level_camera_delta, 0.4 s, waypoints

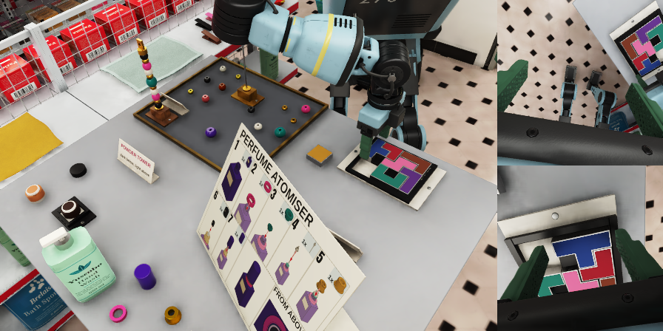R 238 677 682, 0 100 1, 66 -1 75, 76. L 466 428 624, 0 100 -1, -100 0 5, 110. Base. Camera 710, -5 73 68, 100 7 0

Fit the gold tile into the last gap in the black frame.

R401490490500508501481 L500500500 B500500500
